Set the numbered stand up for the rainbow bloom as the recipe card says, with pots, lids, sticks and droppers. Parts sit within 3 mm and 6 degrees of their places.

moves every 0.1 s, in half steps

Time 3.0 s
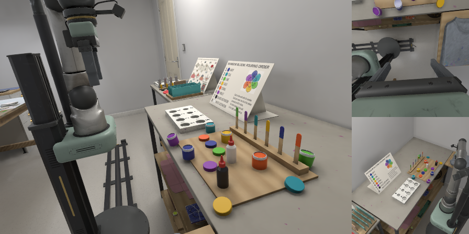C519 R448514375500600500530500405110e400445451

hold
B500496500
B500487500
B500475500
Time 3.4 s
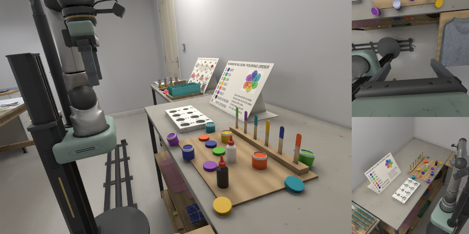C519 R449514372500600500530500405110e400445449

B500463500
B500452500
B500444500
B500439499
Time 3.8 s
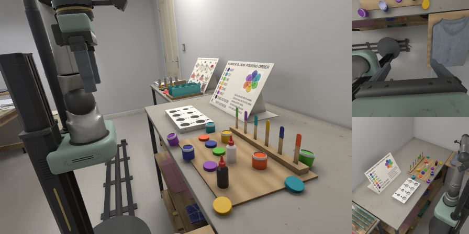C519 R456514351500600500530500404110e406445430

B499438499
B499438500
B500442500
B500448500
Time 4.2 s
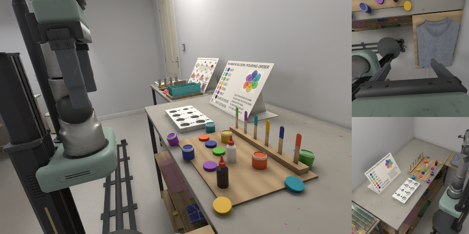C519 R463514325500600500530500404110e414445404

B500455500
B500465500
B500477500
B500490500
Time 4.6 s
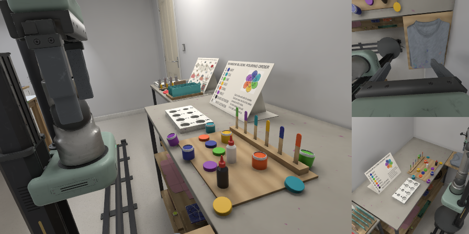C519 R467514312500600500530500404110e419445388

hold
hold
R508496525500500500460 B500499500
R520496551500498500460
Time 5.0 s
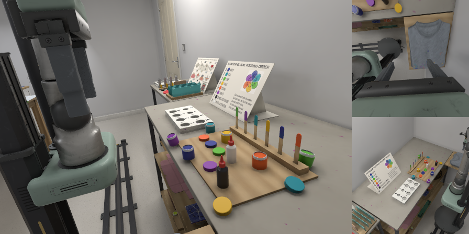C519 R469514316500600500530500405075e418445389

R526512575500498500470
R531532586
R533540592500498500500
R533542592
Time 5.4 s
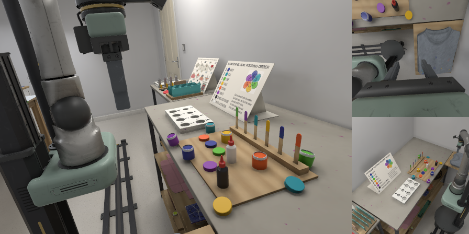C519 R476520334500600500531500405060e414444397

R533544592500498500500
R533544592
R533542592502498499500
R533544592
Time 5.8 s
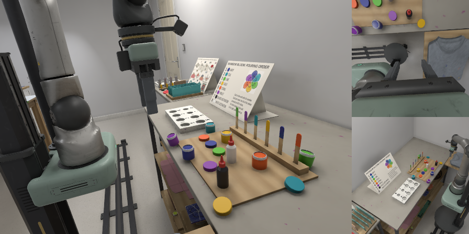C519 R483530355500600500532500405060e411444402

R532544591500498500500
R532542591500496500500
R533542592
R533544592
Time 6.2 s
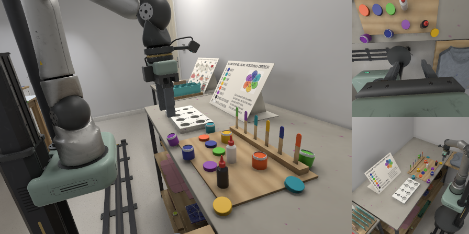C519 R491540375500600499534500406060e413444402

R532544591
R531544589502498499500
R531542584502496499500
R526540572
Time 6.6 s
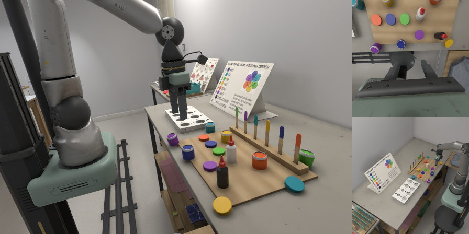C519 R498549394500600500535500407060e419444400

R518534550
R510526528
R504514515
hold
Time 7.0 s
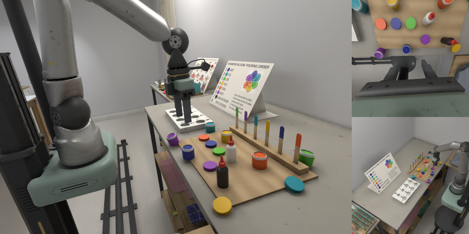C519 R500554399500600500536500407060e425445399

R500500500
hold
hold
R501522507
R504548517
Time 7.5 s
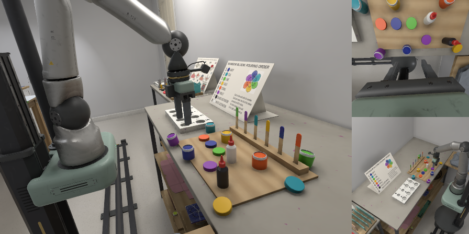C519 R500558401500600500535500406060e426445398

R507568523
R505578522e565518474
R503580516
R502574506500500500500
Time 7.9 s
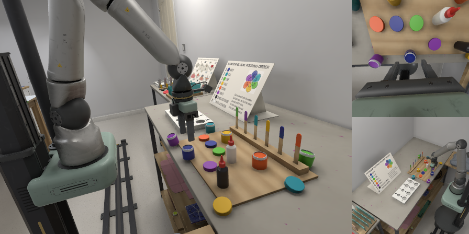C519 R501574404500600500536500407060e439449393

R500566503
R500560500
R499548498
R499532498
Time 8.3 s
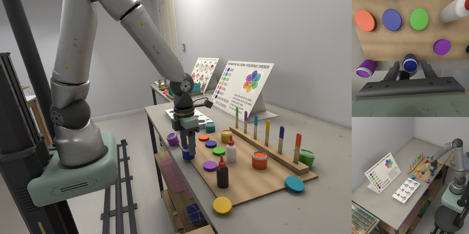C519 R501586404500600500536500407060e450453391

R500520500
R501512502
R500506500
hold
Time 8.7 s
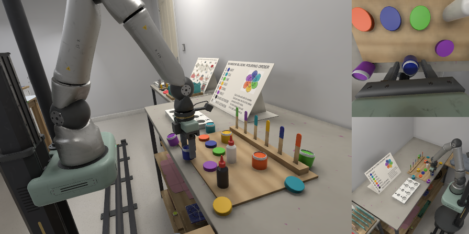C519 R501589404500600500536500407060e453455391

hold
R500500500500500500470
hold
hold
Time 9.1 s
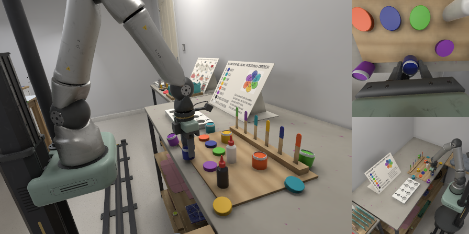C519 R501589404500600500536500407043e453455391

hold
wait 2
R500480516
R500462534
R499464561
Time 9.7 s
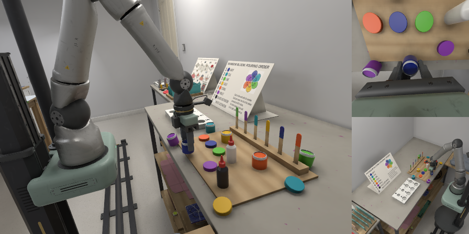C519 R501584410500600500535500407043e450453393

R498476585
R499484595
R497486596
R497490596
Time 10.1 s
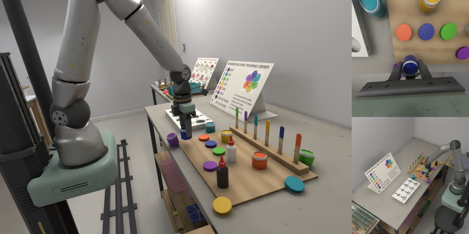C519 R501580430500600499535500407043e450452401

R497490596
R497490596
R499490598
R499490598
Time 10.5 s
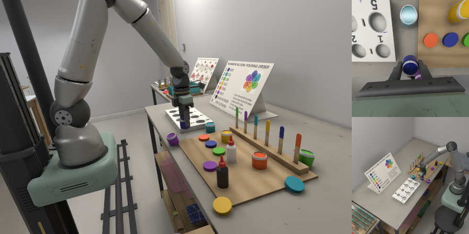C519 R501578452500600500536500407043e453454409

R499490595
R498494585e521516532
R498498575
R500504552
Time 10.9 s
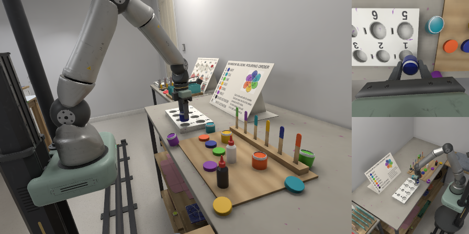C519 R501577470500600500536500407043e457458417

R499508533
R500506513
hold
R500500500
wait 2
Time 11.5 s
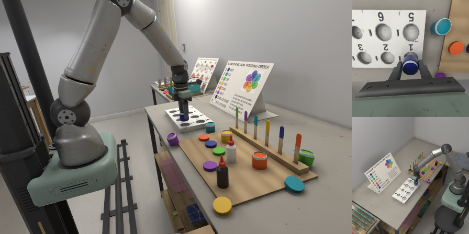C519 R501578472500600500536500407043e459459420

R500514500
R500528497
R502534499
R500530497
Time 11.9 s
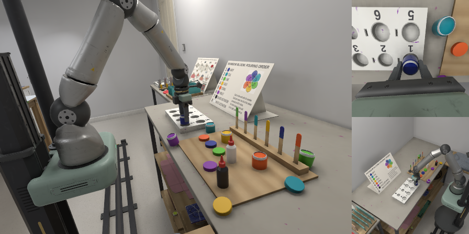C519 R501583472500600500536500407043e461461421

R500526500
R500520500
R500512500
R500504500
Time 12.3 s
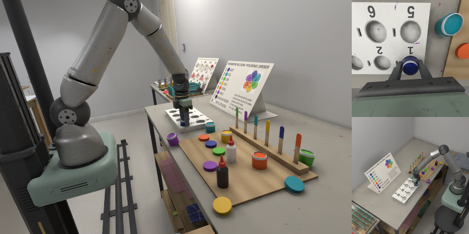C519 R501588472500600500536500407043e464463423

hold
hold
R500500500500500500513
hold
hold
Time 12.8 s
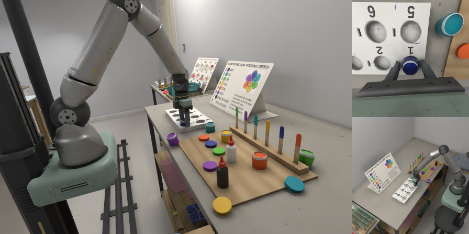C519 R501588472500600500536500407056e464463423

hold
R502486499
R504460499
R521446490500500500504
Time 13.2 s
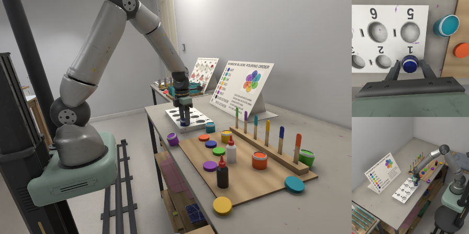C519 R502584472500600500535500407056e462461421

R549450477
R574466464
R585484458
R581500460
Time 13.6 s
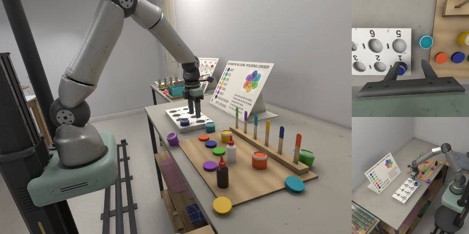C519 R516576465500600500536500407060e464462416

R574506467
R556510474
R539514481
R521512490
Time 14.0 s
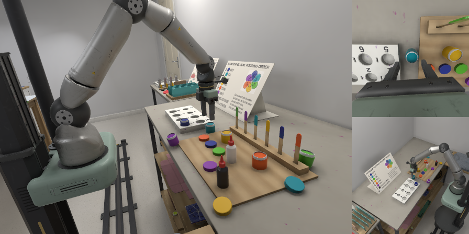C519 R528578459500600500536500407060e471466413

hold
R502500499
hold
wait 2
R500508500
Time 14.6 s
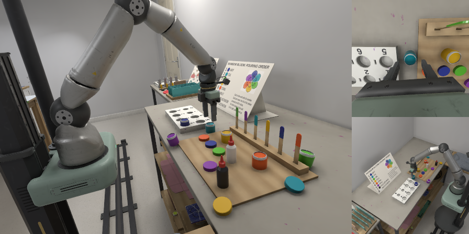C519 R529579458500600500536500407060e471467413

R500518500e512510495
R500522500
R500520500
R498518501
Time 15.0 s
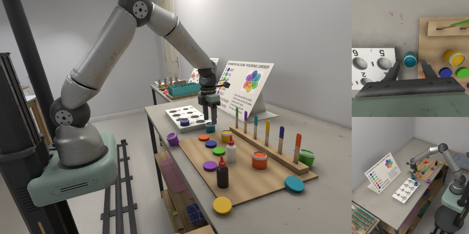C519 R529583458500600500536500407060e474469413

R500518500
R502520499
R500520500
R500518500
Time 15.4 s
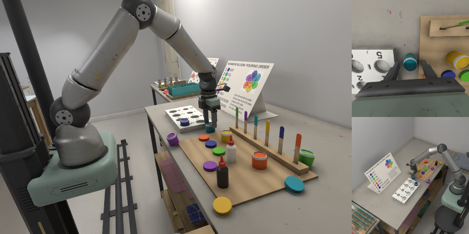C519 R529587458500600500536500407060e475471414

R500516500
R500512500
R500508500
hold
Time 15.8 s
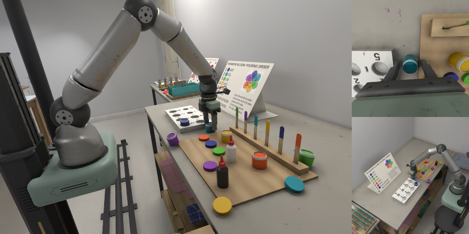C519 R529590458500600500536500407060e476472414

R498502501
R498500501500500500470
R500500500
hold
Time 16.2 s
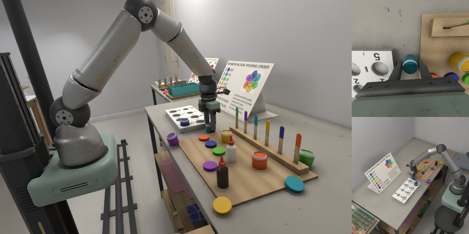C519 R529590458500600500536500407043e477472414

hold
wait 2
R498472501
R492442506
R477426519
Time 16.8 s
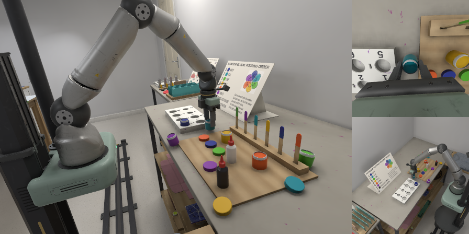C519 R529584459500600500536500407043e473469414

R463428534
R446444551
R433464564
R430484569
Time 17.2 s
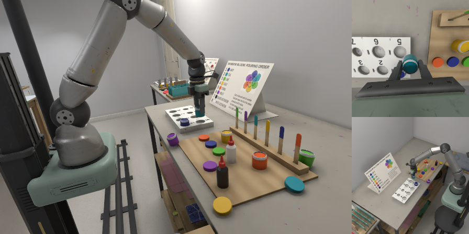C519 R518571469500600500536500407043e464462417

R427498569
R427506569
R430514566
R441528555
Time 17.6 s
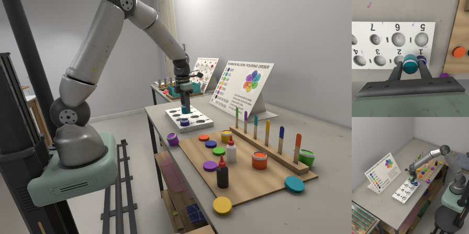C519 R502573485500600499536499407043e459461425

R455540543
R474540525e514516520
R489532509
R498516501
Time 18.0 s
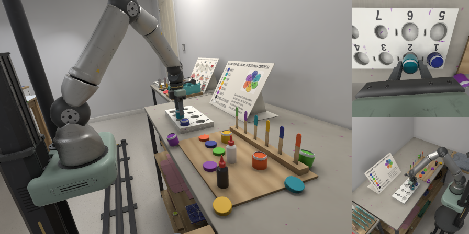C519 R496581491500600500535500407043e461464430

R498506501
hold
hold
hold
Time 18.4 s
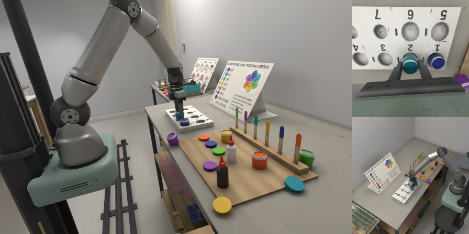C519 R496582491500600500536500407043e462465431

R500510500
R500522500
R501526502
R501520502
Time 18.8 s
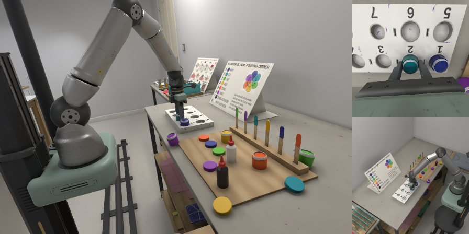C519 R496586491500600500535500406043e463466432

R500512500
hold
hold
R500500500500500500513
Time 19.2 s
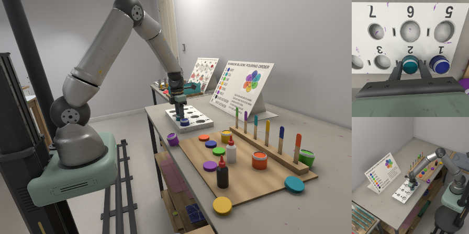C519 R496587491500600500536500407043e464467433

hold
hold
hold
R500494500
R500470500
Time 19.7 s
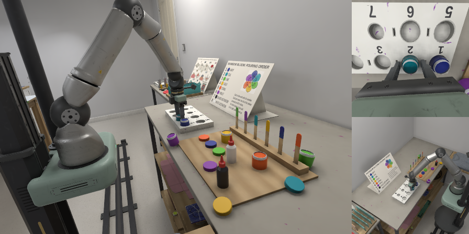C519 R496586491500600500535500407056e464467432

R505442496
R516424481
R533418464500502500504
R548430449502502499500
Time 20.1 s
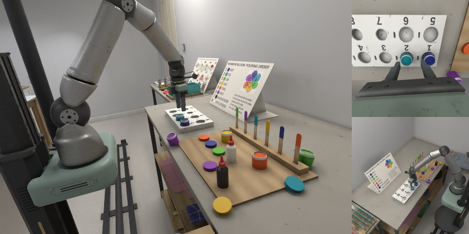C519 R499571487500600500535500406060e458460425

R561450436500502497500
R570468428499504498500
R572480427499504498500
R572490424500504497500
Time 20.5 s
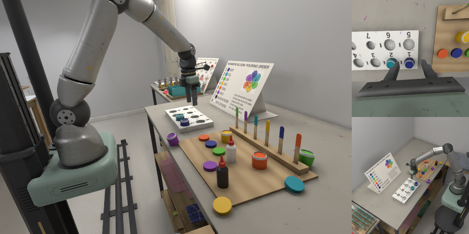C519 R514563472502600500533499406060e457458417

R572492424
R573494423500504497500e523508465
R575496424500504497500e526512465
R573496423500504497500
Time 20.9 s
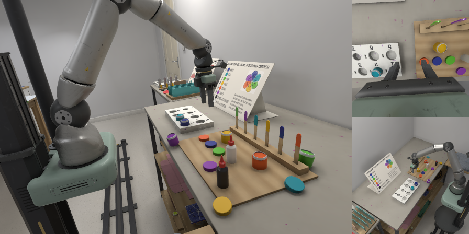C519 R529561455504600501530499405060e462459409

R572494424500504497500
R573494425500504497500
R573496425500504497500
R573496423
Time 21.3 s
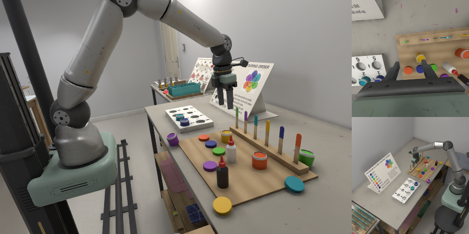C519 R545560438505600501527499404060e468463403

R572494424499502496500
R572494424499504496500
R572494424500504497500
R573496423502504496500
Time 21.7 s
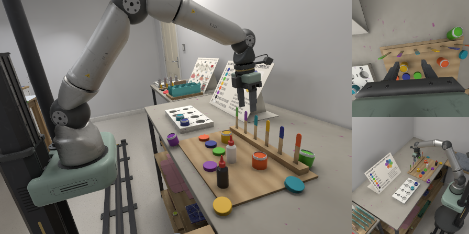C519 R561559420507600501525499403060e475469397

R575496424
R572494424500504497500e541548468
R572498424500504497500
R571504422500504497500
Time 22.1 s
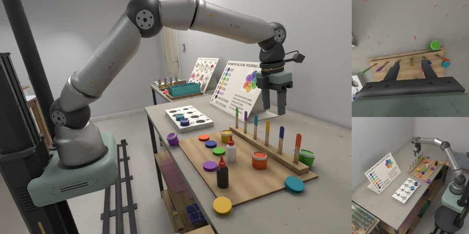C519 R577558403509600501523499403060e484480390

R569514424499504496500
R565530425499504496500
R554544428500504497500
R536560443
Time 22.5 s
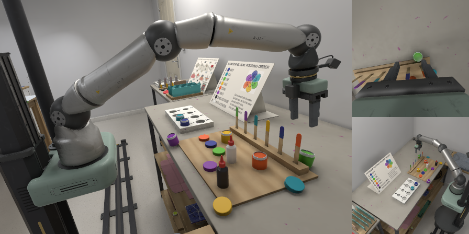C519 R590564386511599501520499402060e494497386

R517568462500502497500
R505556481
R498538491
R496520498
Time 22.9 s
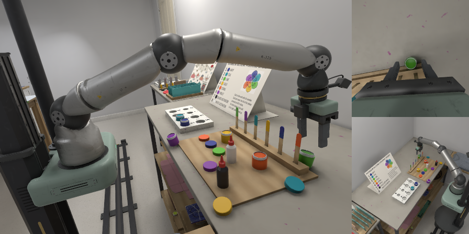C519 R592576381512599501519499402060e496503383

hold
R500500500
hold
hold
R494524500
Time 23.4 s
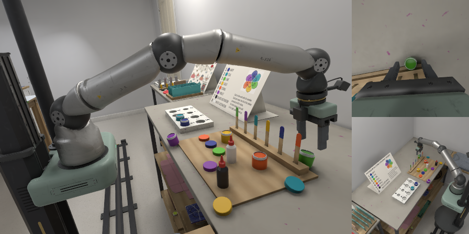C519 R592577381512599501519499402060e496502383

R487548498498498501500
R486550496
R490536498
R493522498
